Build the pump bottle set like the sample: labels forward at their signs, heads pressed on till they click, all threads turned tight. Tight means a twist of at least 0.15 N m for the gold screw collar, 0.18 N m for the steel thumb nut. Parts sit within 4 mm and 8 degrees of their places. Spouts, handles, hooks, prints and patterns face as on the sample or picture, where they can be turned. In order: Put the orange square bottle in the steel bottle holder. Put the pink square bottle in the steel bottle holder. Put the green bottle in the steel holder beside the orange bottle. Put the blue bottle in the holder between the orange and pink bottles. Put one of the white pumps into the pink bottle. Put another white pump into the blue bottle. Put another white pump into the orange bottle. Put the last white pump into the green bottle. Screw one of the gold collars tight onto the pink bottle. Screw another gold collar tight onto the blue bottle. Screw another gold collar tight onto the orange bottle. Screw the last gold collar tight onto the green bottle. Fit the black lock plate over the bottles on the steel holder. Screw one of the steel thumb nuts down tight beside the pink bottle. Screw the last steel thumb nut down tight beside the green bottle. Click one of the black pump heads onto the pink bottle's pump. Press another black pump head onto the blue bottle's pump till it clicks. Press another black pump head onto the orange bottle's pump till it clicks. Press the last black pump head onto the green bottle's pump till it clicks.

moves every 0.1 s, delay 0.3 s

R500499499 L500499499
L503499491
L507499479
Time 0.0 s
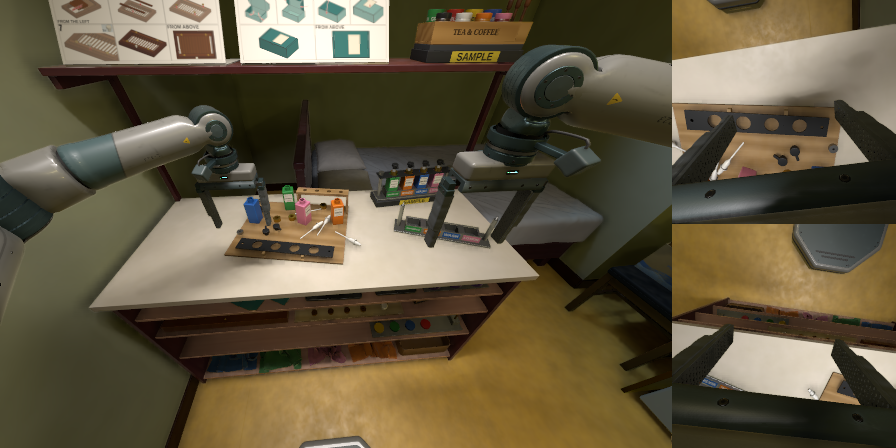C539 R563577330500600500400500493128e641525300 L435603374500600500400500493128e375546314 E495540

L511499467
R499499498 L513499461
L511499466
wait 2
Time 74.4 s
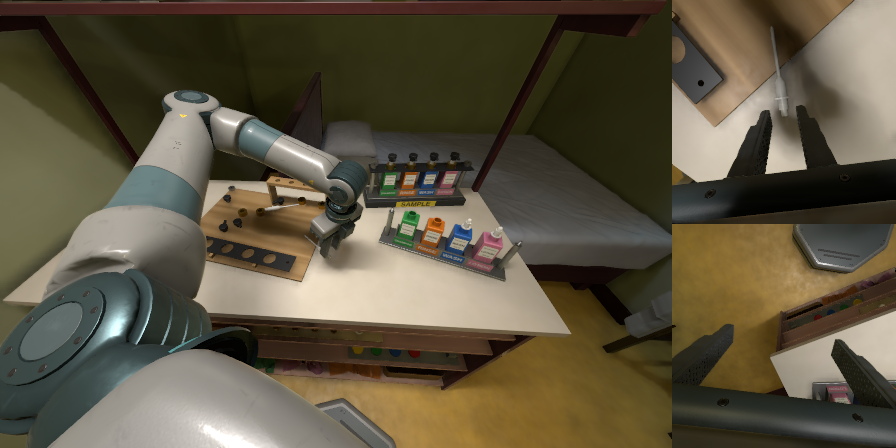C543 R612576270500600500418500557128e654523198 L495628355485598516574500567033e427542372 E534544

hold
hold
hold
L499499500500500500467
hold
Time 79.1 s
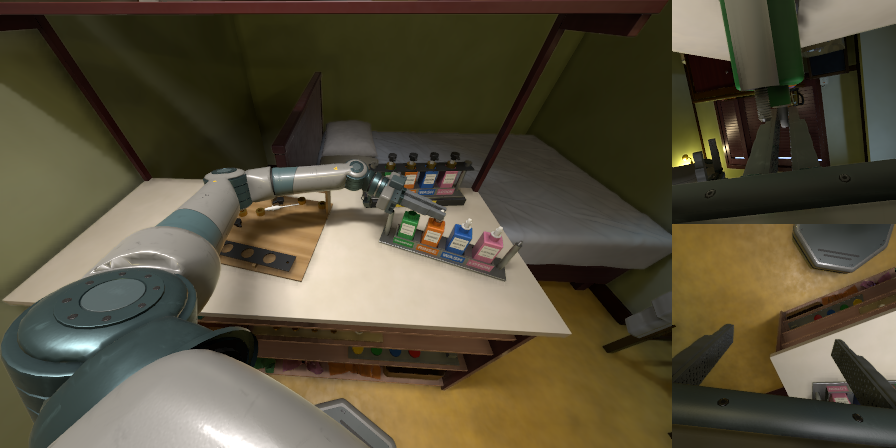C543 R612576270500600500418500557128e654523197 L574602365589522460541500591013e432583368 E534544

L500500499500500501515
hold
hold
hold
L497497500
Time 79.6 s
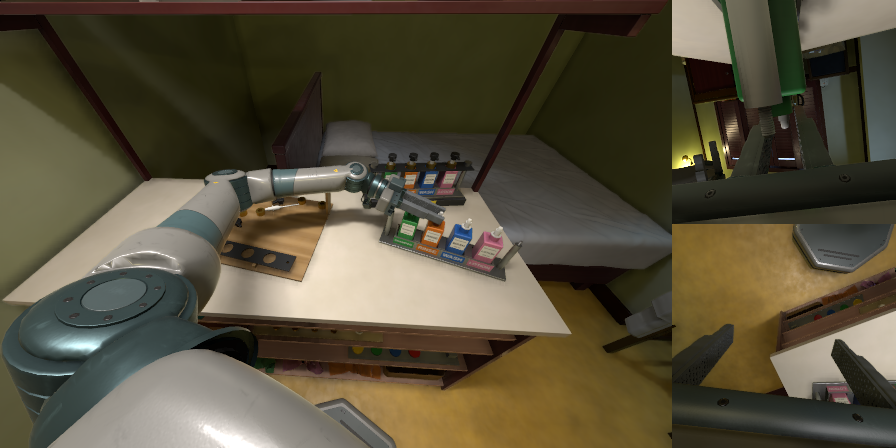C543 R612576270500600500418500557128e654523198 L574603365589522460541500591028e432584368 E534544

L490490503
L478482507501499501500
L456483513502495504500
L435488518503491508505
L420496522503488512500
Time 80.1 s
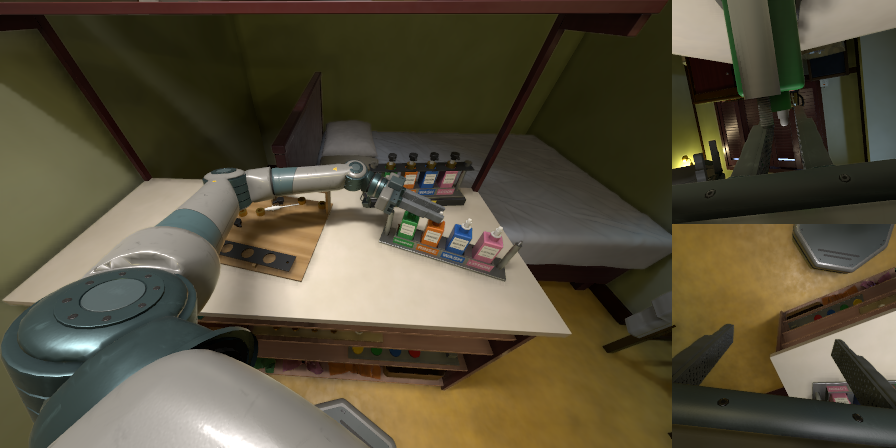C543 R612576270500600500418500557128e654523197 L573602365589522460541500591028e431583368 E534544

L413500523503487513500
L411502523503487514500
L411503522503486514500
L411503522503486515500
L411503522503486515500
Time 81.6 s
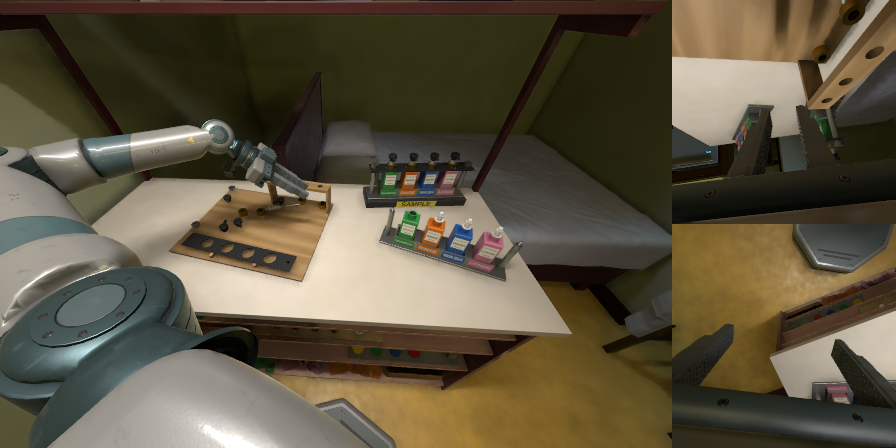C543 R612576270500600500418500557128e655523198 L474602393572569512489495599033e365551329 E534544

L428541517503487513500
L440541514503489512500
L461535511503491509500
L479527509502494507500
L492517505
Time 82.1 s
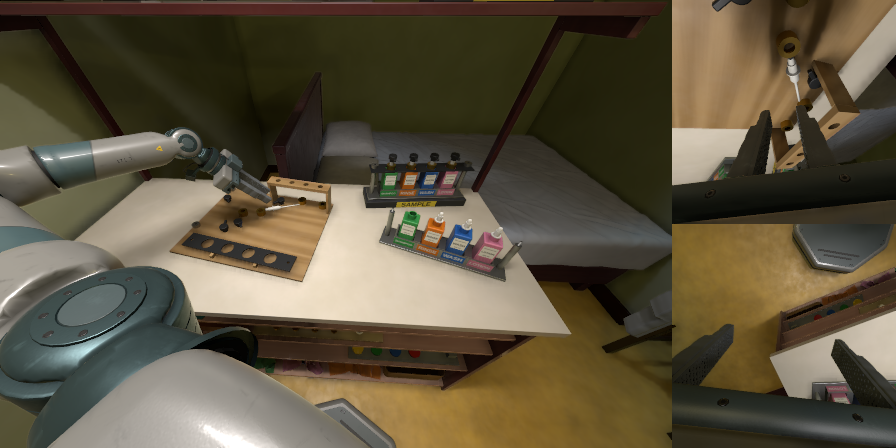C543 R612576270500600500418500557128e655523198 L442614402554580527472487595033e357548316 E534544

hold
hold
hold
hold
hold
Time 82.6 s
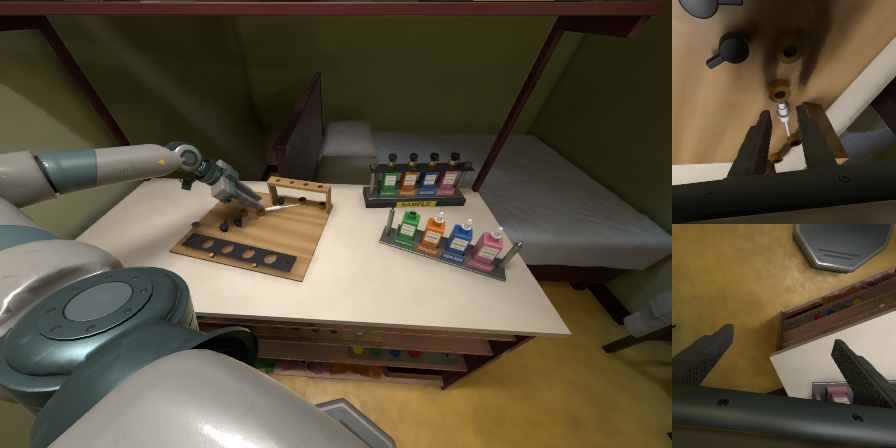C543 R612576270500600500418500557128e655523198 L434624405546583532467483593033e356547315 E534544

hold
L501498499
L502498498
hold
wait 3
L507507502
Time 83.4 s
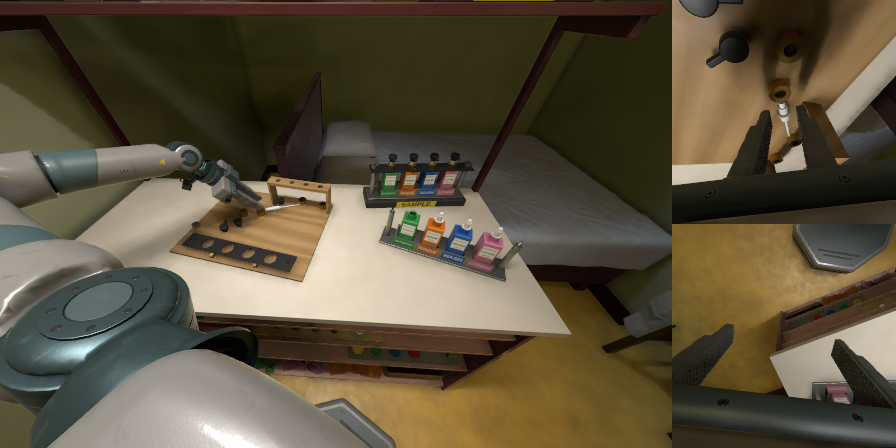C543 R612576270500600500418500557128e655523198 L434624405546583532467483593033e357547315 E534544

L513516505
L516522507
L514523508
L510517506
L505510503
hold
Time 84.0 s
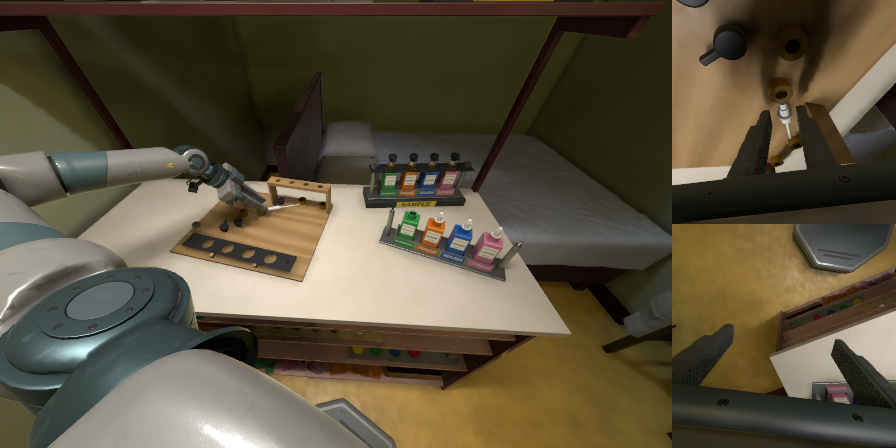C543 R612576270500600500418500557128e655523198 L438628407546583532467483593033e358548319 E534544

L501500499
hold
L501499499500500500467
hold
hold
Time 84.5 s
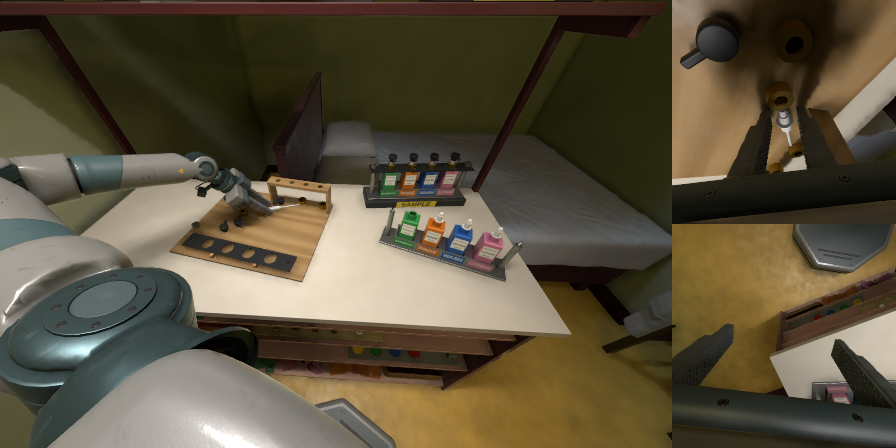C543 R612576270500600500418500557128e655523198 L440632408546583532467483593033e360550322 E534544

hold
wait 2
L501485498501501501500
L505471496502503503500
L520454490507510508500
L536444482512518515500
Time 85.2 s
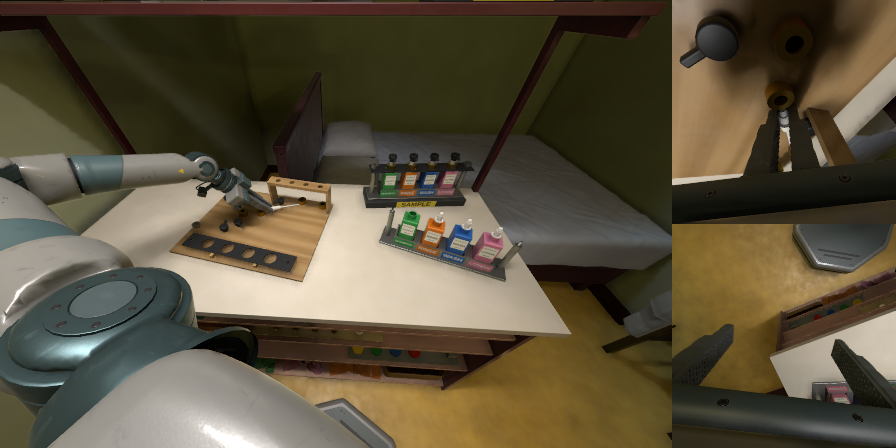C543 R612576270500600500418500557128e655523198 L440632408546583532467483593013e360550322 E534544

L550439476516524520500
L555439474519527523500
L557439474519529523500
L558439474519529523500
L558438473519529523500
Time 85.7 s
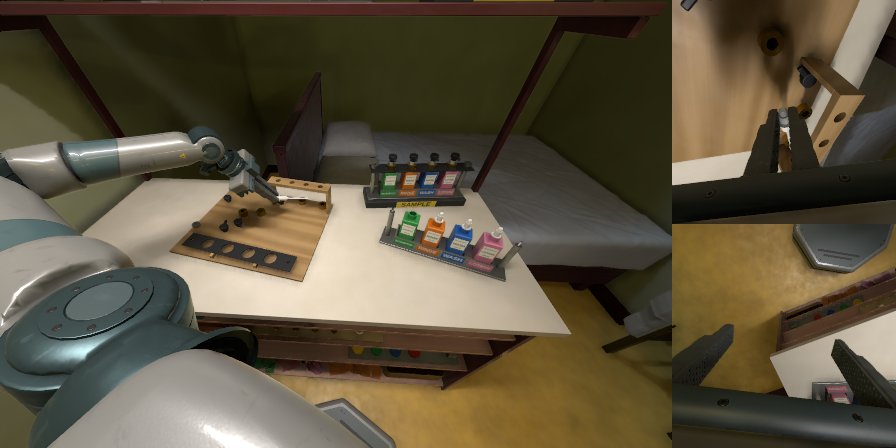C543 R612576270500600500418500557128e655523198 L452614403538586534489467594013e361549323 E534544

Re500501501 L559439473520529524500e554501560
L561442472520529524500
L565447471520529524500
L570456470519529524500
L574466468519528524500e599478559
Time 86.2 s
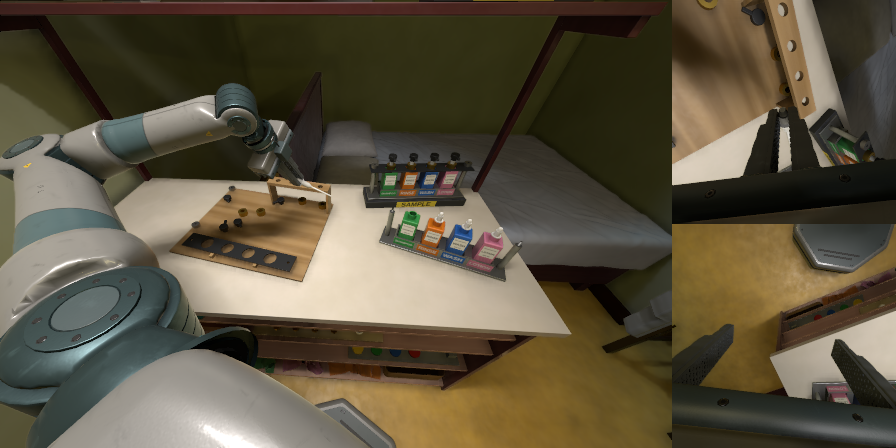C543 R612576270500600500418500557128e655523198 L475590392527585545539448576013e374552341 E534544

L578478467519528524500e605473551
L581487466520529524500e606458538
L583492467519529523500e603444524
L584495468519530523500e601433510
L584496472519530523500e600428496
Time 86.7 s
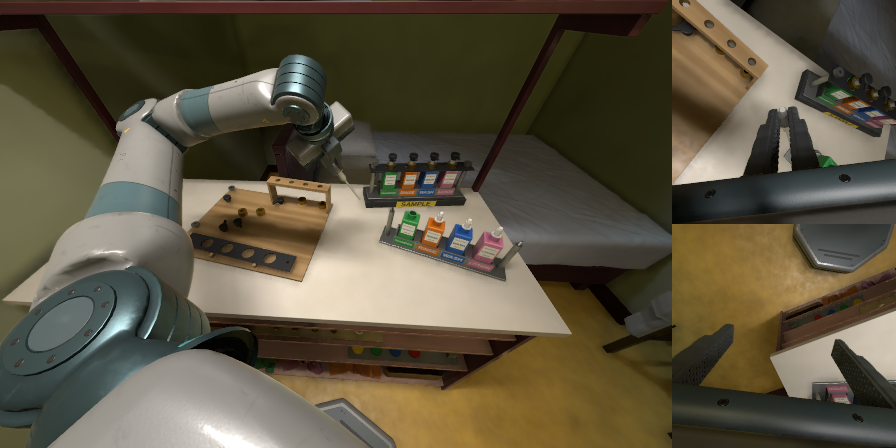C543 R612576270500600500418500557128e654523198 L504575380519579558580453538013e409545365 E534544

L584496479519529523500e597440489
L581496493518527522500e584460488
L574498506516525520500e566479489
L555503512513520515500
L534507511509515510500
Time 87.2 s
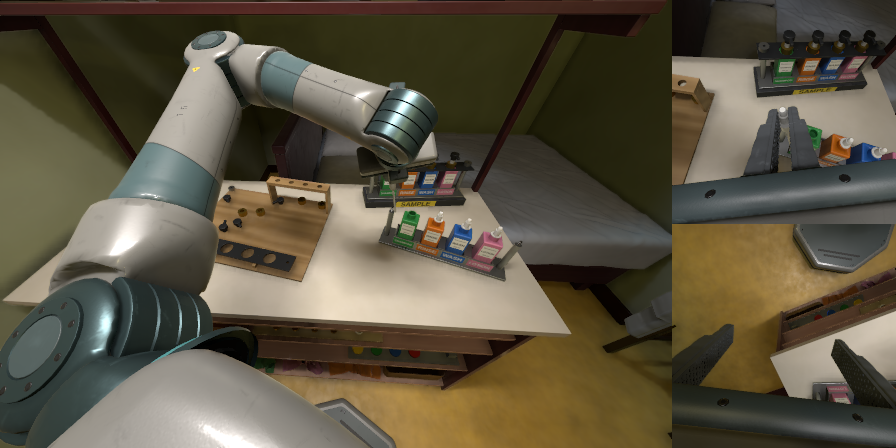C543 R612576270500600500418500557128e654523198 L537573370521568570597479491013e450520370 E534544

L516507506
L505505503502504502500
hold
hold
hold
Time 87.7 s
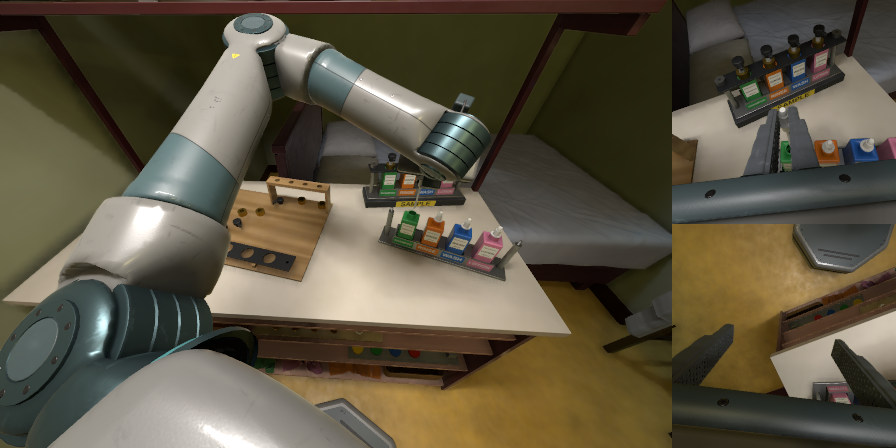C543 R612576270500600500418500557128e654523198 L556575372526561575595500468013e468515367 E534544

hold
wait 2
L497499500
L496499500
hold
hold
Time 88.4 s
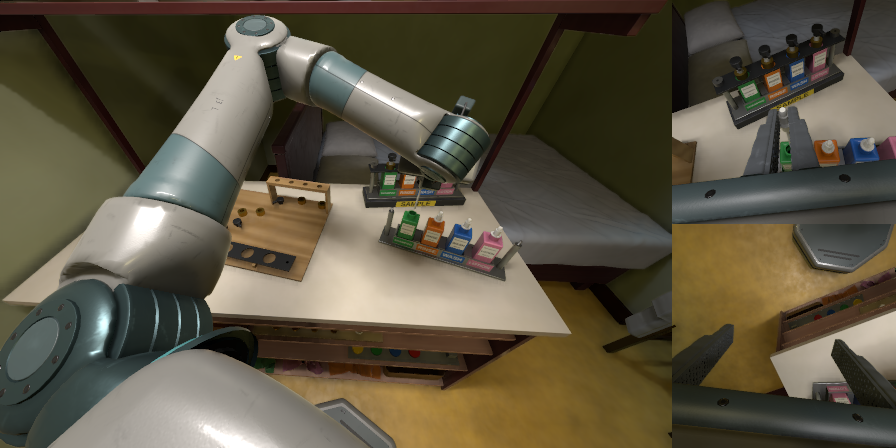C543 R612576270500600500418500557128e654523198 L556575373526561575594500467013e469515367 E534544

L498499500
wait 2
L499517500
L499535499
L499552499e514533508
L499558500e514536508
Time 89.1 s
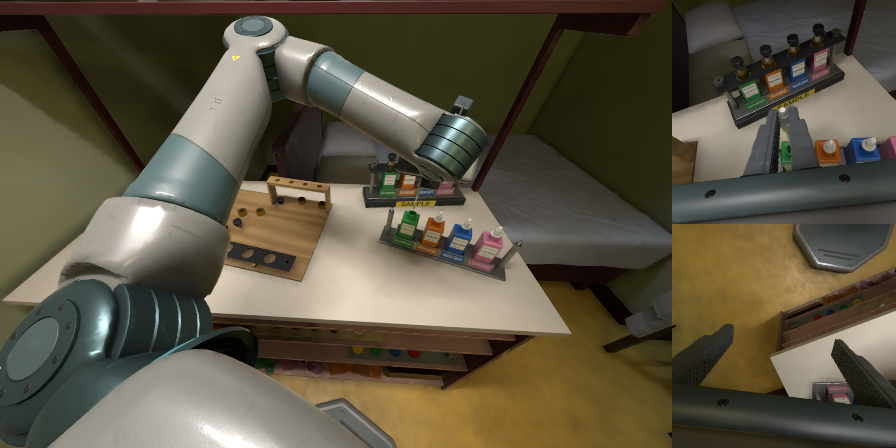C543 R612576270500600500418500557128e654523198 L555575373526561575594500467013e468515367 E534544

L498554499e512534507
L498546499
L498534499
L498524499
L498514499
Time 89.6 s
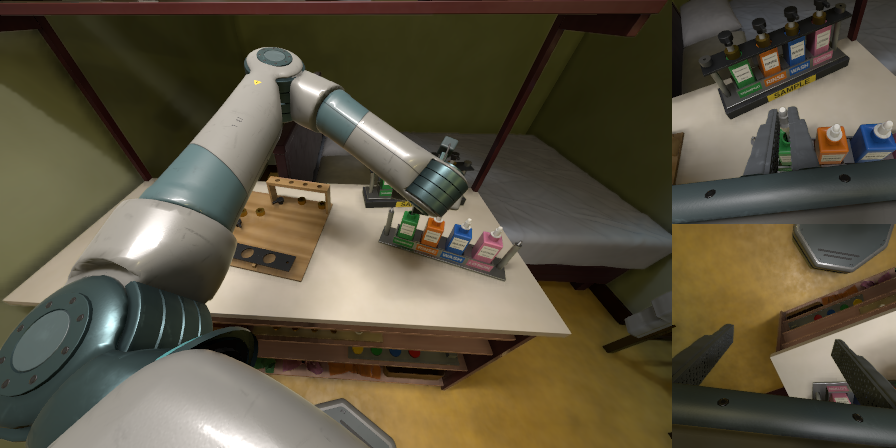C543 R612576270500600500418500557128e654523198 L556594373526561575595500467013e472527370 E534544

hold
hold
hold
hold
L499499500500500500516
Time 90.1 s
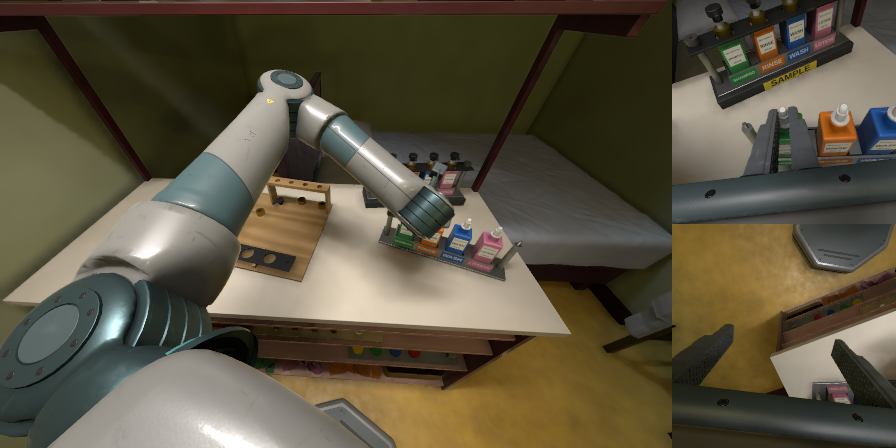C543 R612576270500600500418500557128e654523198 L555604373526561575595500467013e474534371 E534544

hold
hold
hold
L495493497
L489482494499499500500
L471478497496495499500e476484501
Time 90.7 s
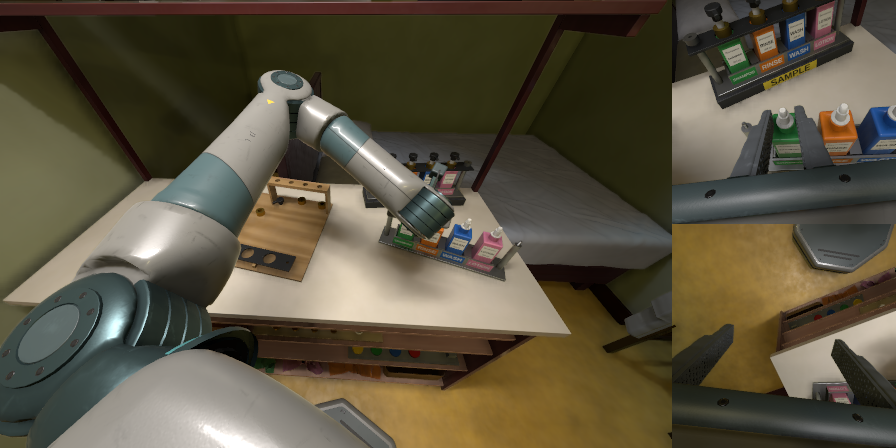C543 R612576270500600500418500557128e654523198 L555604373526561575595500467029e474534371 E534544

L447483506491490498500e448488505
L426492517487485497522e424495506
L414499523484481496500e409502504
L410501525482480496500e401507498
L410502525482479496500e401508491
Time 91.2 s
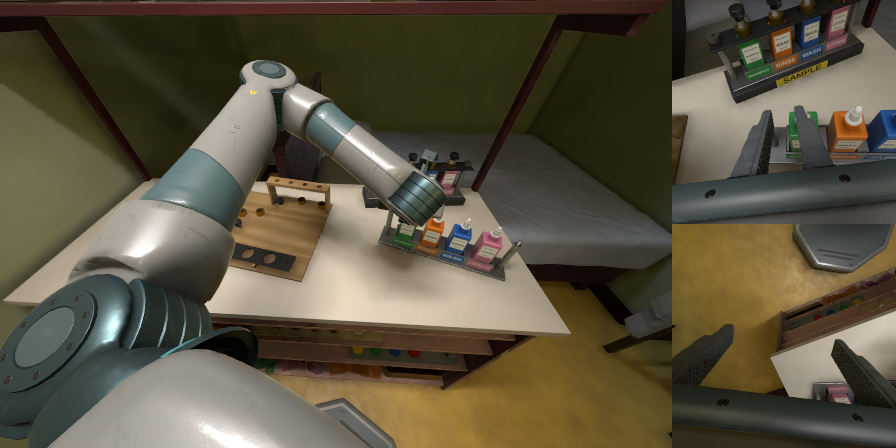C543 R612576270500600500418500557128e654523198 L545598373522565573596497473031e467530372 E534544

L411502524482479496500e401511484
L412503523482479496500e404512477
L412502523482479495500e407514470
L412502523482480495500
L412502523483480496500
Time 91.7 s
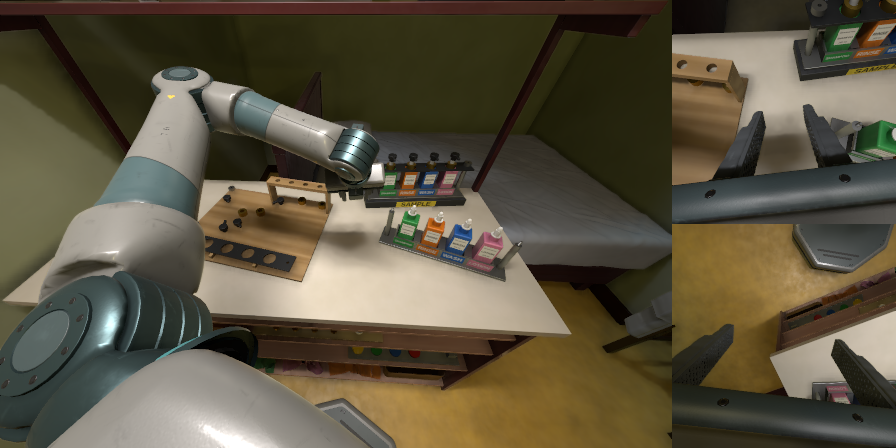C543 R612576270500600500418500557128e654523197 L511599384508580559599489502051e429532370 E534544

L412503523483480496500
L414507522483479496500
L415514522482479496500
L418524521482479496500
L422534519482480496500
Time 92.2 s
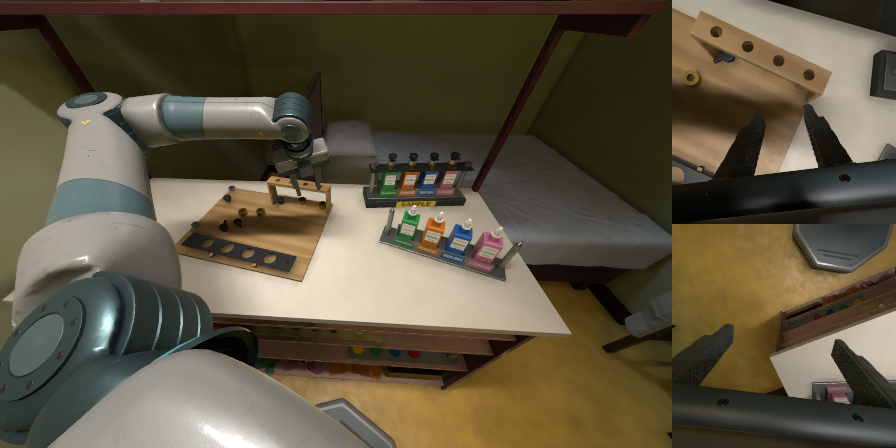C543 R612576270500600500418500557128e655523198 L476600394500592538594487533051e395539357 E534544

L426543518483480496500
L430551517483480496500
L443549513485482497500
L462540508489487498500
L480526503494492499500
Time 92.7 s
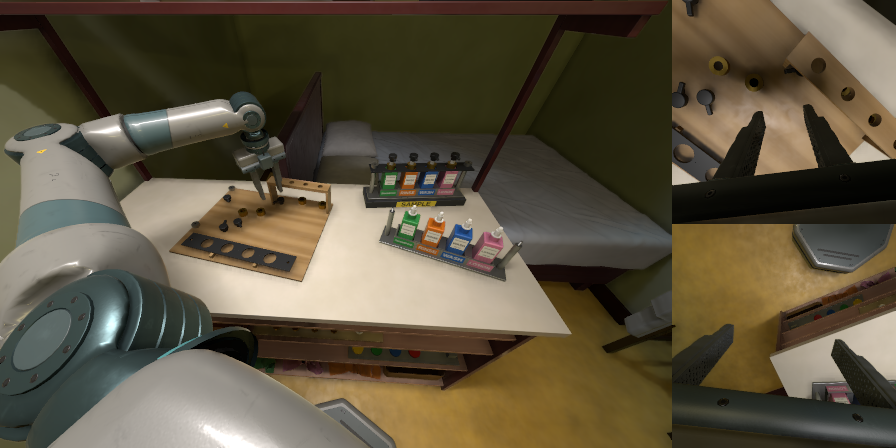C543 R612576270500600500418500557128e655523198 L444612402498599513580494560051e378548344 E534544

L492513501
hold
hold
hold
hold
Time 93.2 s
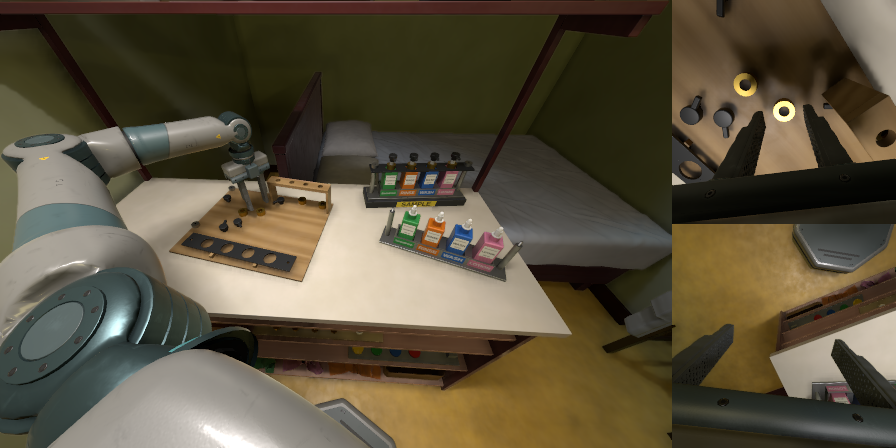C543 R612576270500600500418500557128e655523198 L432626406500600500570500572051e375551342 E534544

hold
hold
L502498498
L503498497
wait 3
L500507499
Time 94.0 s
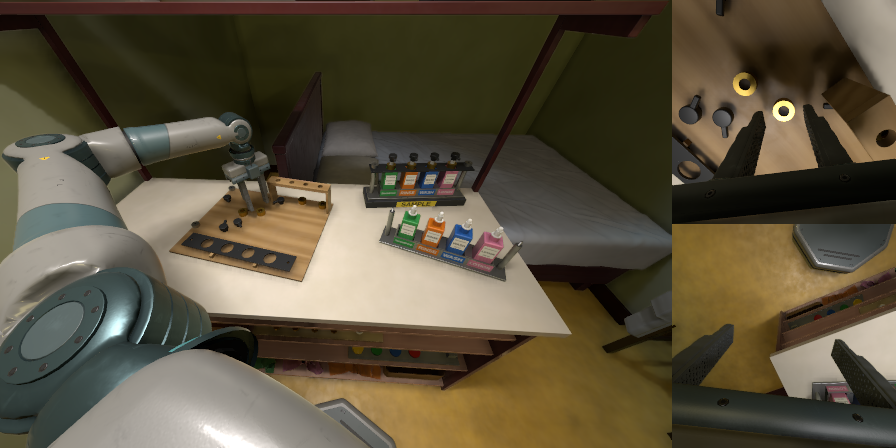C543 R612576270500600500418500557128e655523198 L432626405500600500570500572051e375551342 E534544

L500515499e503499502
L499521499e503500502
L499522498e503501503
L500516498e503501503
L500510499
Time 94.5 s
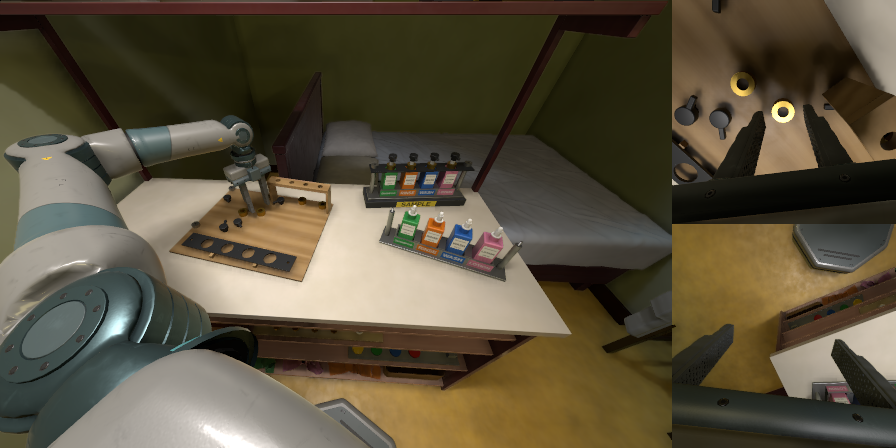C543 R612576270500600500417500557128e655524198 L432629405500600500570500572051e376552342 E534544

hold
hold
hold
L500499498500500500460
L500499498500500500460
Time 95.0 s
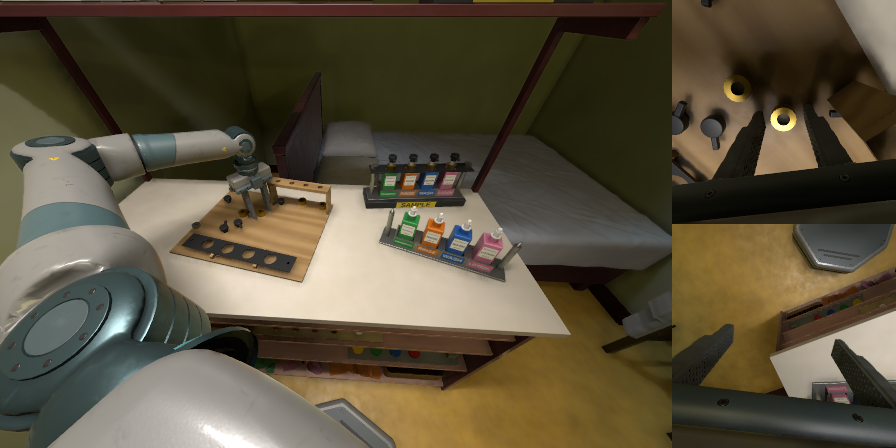C543 R612577270500600500418500557128e655524198 L432635405500600500570500572051e376552343 E534544

L500498498500500500460
L500498499500500500490
L500498499500500500490
L500499499500500500490
hold
hold
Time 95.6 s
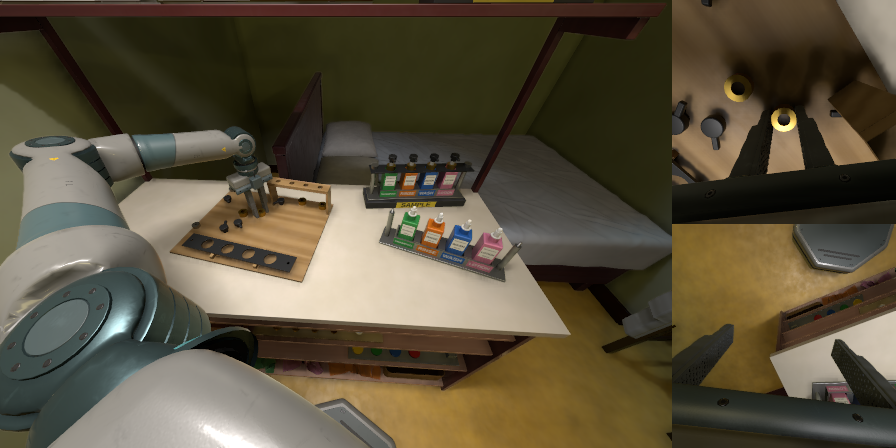C543 R612577270500600500418500557128e655524198 L432635405500600500570500572030e376552343 E534544

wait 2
L503483498
L509467496501499500500
L526451491
L543443485500498500500
L557440482e524481521
L564440480499498500500e529477525
L567443478500498500500e536472528
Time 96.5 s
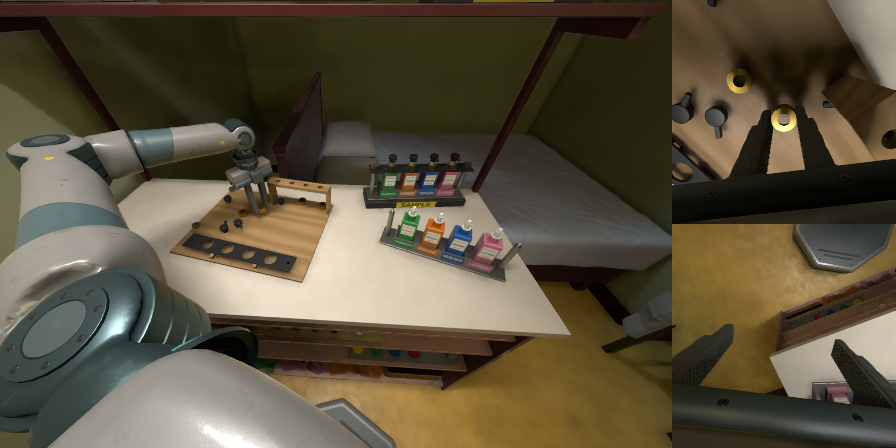C543 R612576270500600500418500557128e655524198 L435628404500600500569500572030e376551343 E534544

L569446476500498500500e540473529
L573454475500498500500e547473531
L577463474499498500500e554472532
L581476473499498500500e560474532
L584485473500497500500e564475530
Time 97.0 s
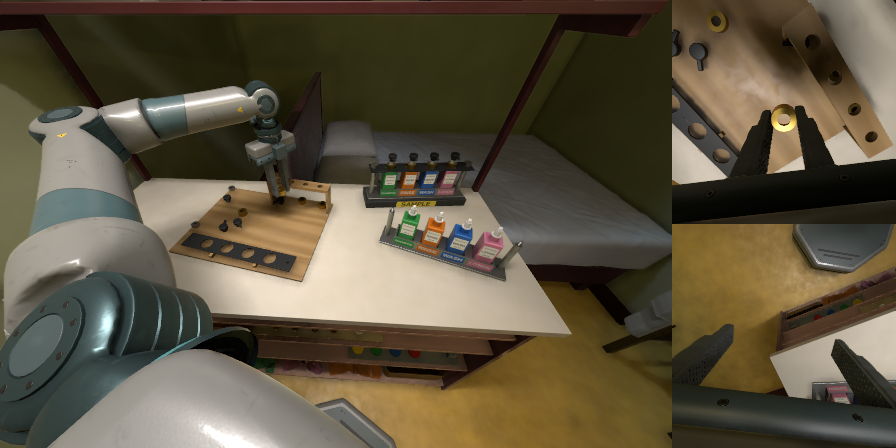C543 R612576270500600500418500557128e655523198 L459604397500600501567500574030e387542352 E534544

L586493472
L586496472500498499500
L586498471500498499500
L586499472500498499500
L586499472500497499500e583488514
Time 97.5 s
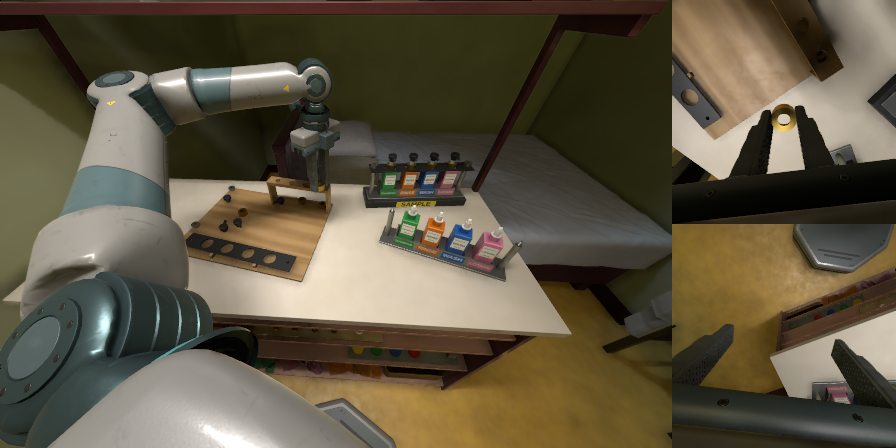C543 R612576270500600500418500557128e654523198 L491594387499600500564500576030e410531364 E534544

L586500472e584489509
L586499472500498499500e585491504
L586499472500498499500e586492498
L586499472500498499500
L585500472500498499500
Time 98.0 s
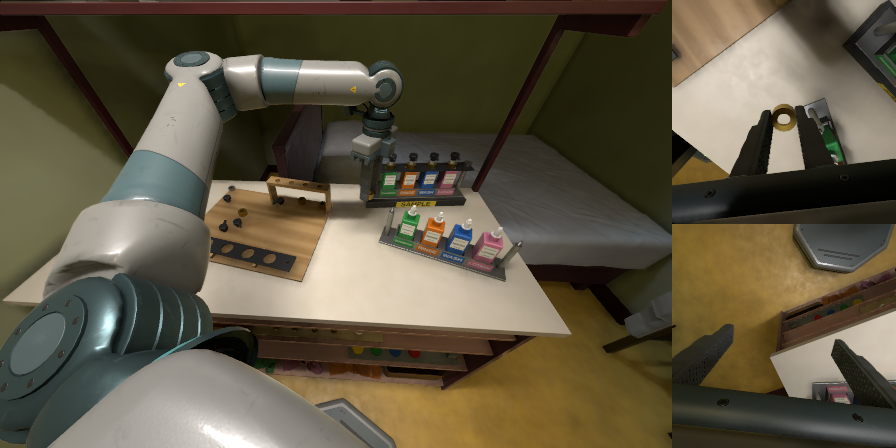C543 R612576270500600500418500557128e654523198 L526594376499600500562501578030e441526371 E534544

L585500472500498499500
L585499472501498499500
L585499472501497499500
L585499472
L585499472500498499500
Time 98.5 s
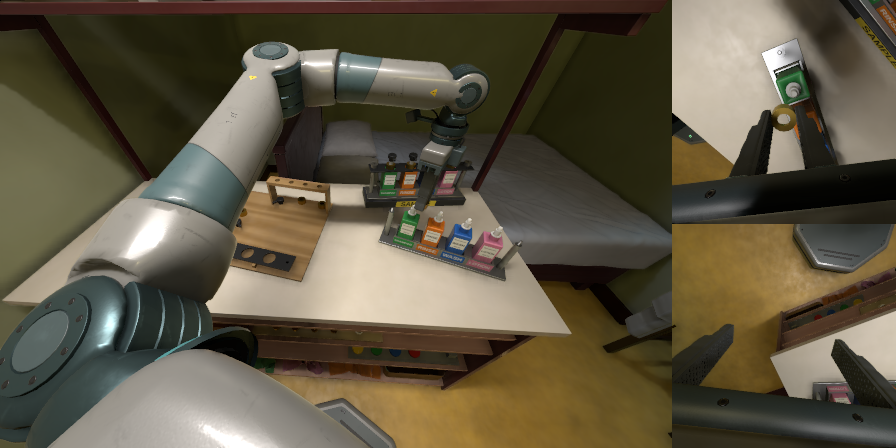C543 R612576270500600500418500557128e654523198 L560594365499600499560501580030e476523368 E534544

L581500474501498498500
L562504480501498498500
L539508488
L517507495
hold
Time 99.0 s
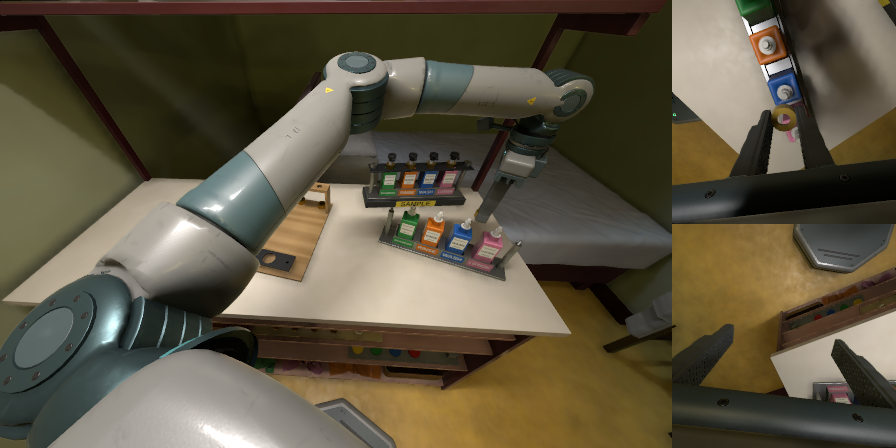C543 R612576270500600500418500557128e654523198 L595594354499600499557501582030e510526354 E534544

hold
hold
hold
hold
hold
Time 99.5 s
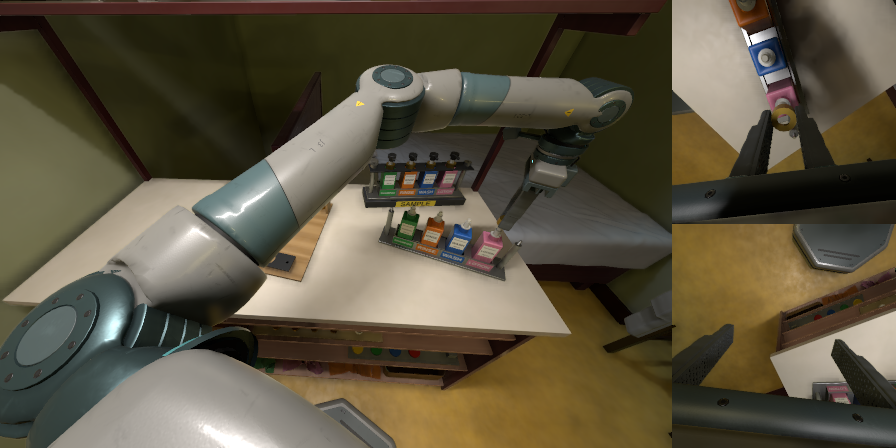C543 R611576270500600500417500556128e654523198 L605596351500600500556500583030e519528348 E534544

L497499501
L496499501
hold
L497499500
hold
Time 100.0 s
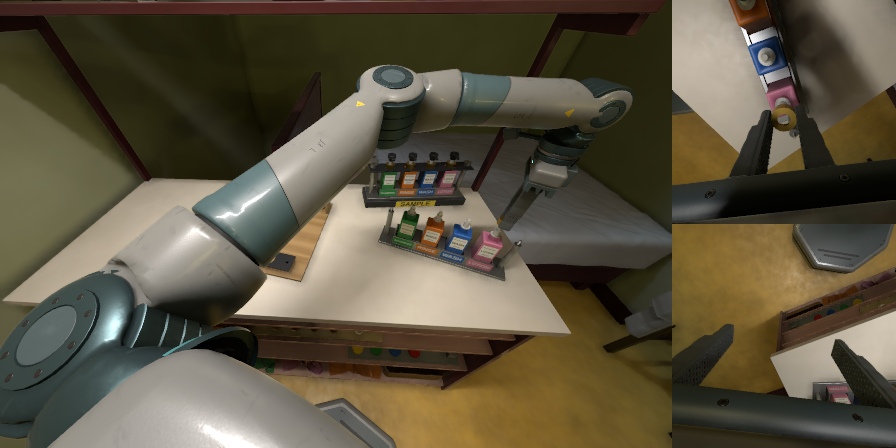C543 R612576270500600500418500557128e654523198 L605597351500600500556500583030e519528348 E534544

hold
L498510499
L497520499
L497523499
L498518500
L499509500500500500500
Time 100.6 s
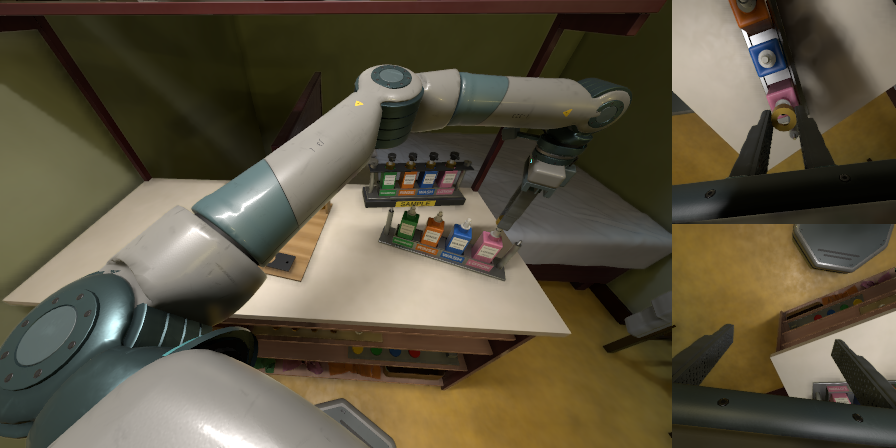C543 R612576270500600500418500557128e654523198 L605597351500600500556500583030e519529348 E534544

hold
L498501499
L498500499
hold
hold
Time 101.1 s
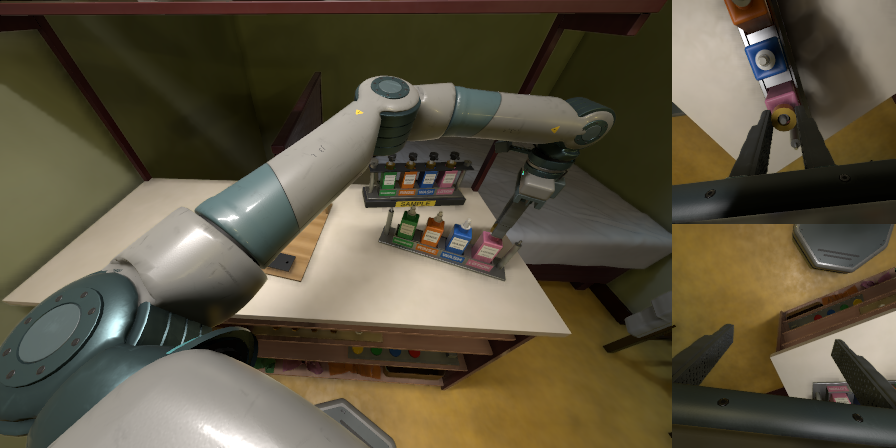C543 R612576270500600500418500557128e654523198 L604604351500600500556500583030e519532349 E534544

hold
L498500500
L498502500
L498503500
L499503500
L500502499
L500501499
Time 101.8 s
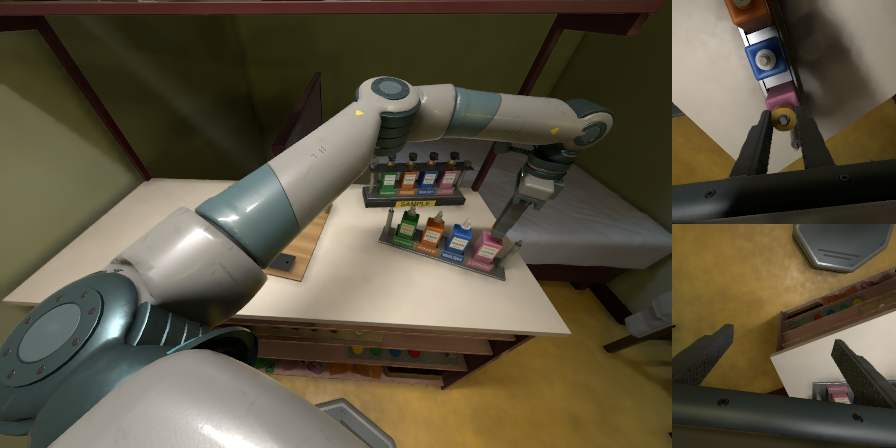C543 R612576270500600500418500557128e654523198 L604604351500600500556500583030e519532349 E534544

L499501499
L499502500
L498504500
hold
hold
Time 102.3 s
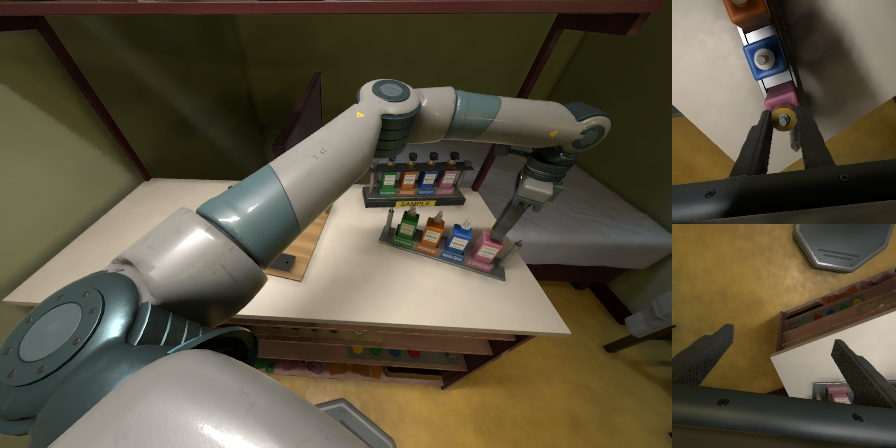C543 R612576270500600500418500557128e654523198 L605606351500600500556500583030e519533349 E534544

hold
L499501499500523500500
L499501499500546500500
L498501499500564500500
L498501499500571500500
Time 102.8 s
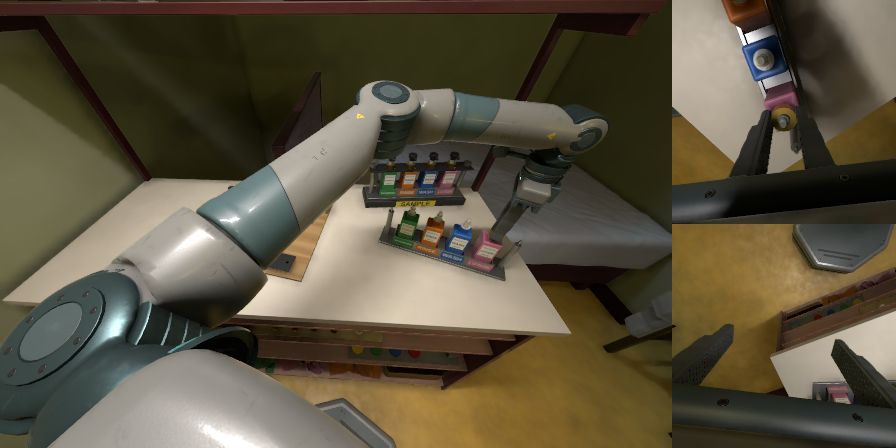C543 R612576270500600500418500557128e654523198 L605607351500600500556500583030e519534349 E534544

L498501500500573500500
L498501500500574500500
L498501500500575500500
L498501500500575500500
L498500500500575500500
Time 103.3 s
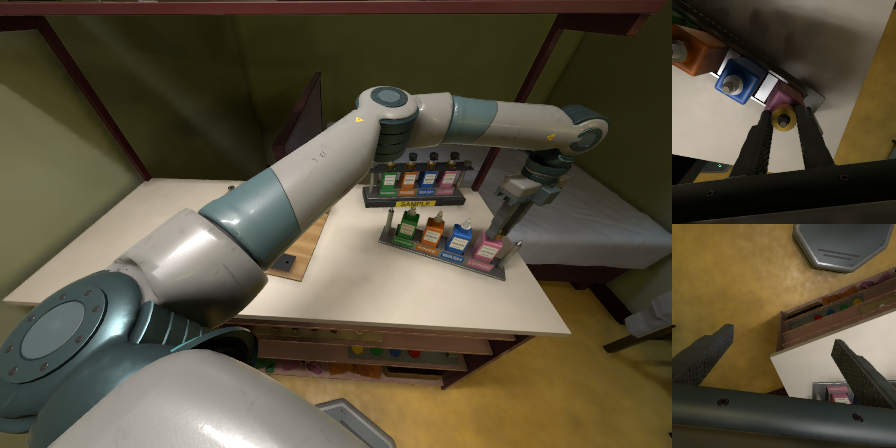C543 R612576270500600500418500557128e654523198 L605607351500600500598500520030e519536350 E534544

L499500499500575500500
L499500499500575500500
L499500499500575500500
L498500499500575500500
L498500499499575500500
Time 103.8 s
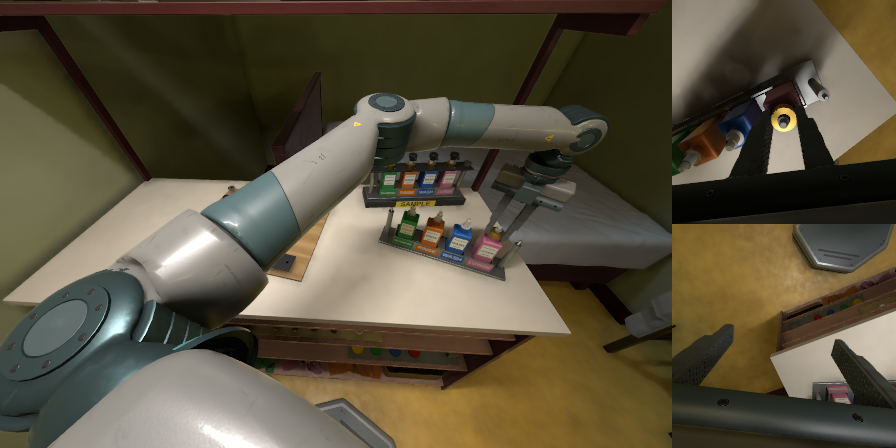C543 R612576270500600500418500557128e654523198 L604607351500600500568500427030e519538350 E534544

L498500500499575500500
L498500500499574500500
L499500499499574500500
L499500499500574500500
L499500499500575500500
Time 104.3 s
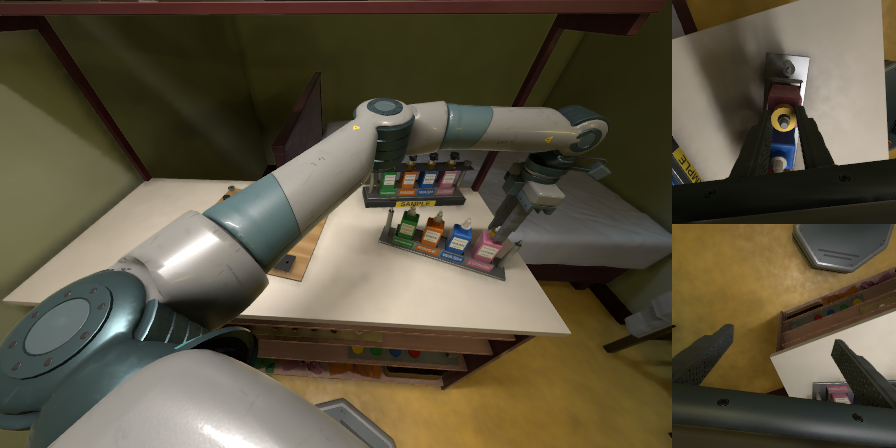C543 R612576270500600500418500557128e654523198 L604607351500600500472500404030e519540350 E534544

L498500499500575500500
L498500499500574500500
L498500499500574500500
L498500499500574500500
L498500499500574501500
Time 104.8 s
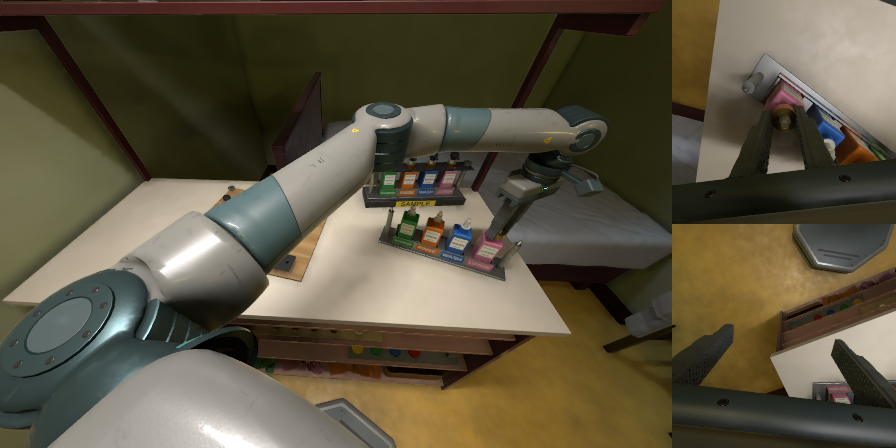C543 R612576270500600500418500557128e654523198 L605607351500600500403500474030e519542351 E534544

L498500499500574501500
L498500499500571501500
L498500500500552501500
hold
L498500500500512500500
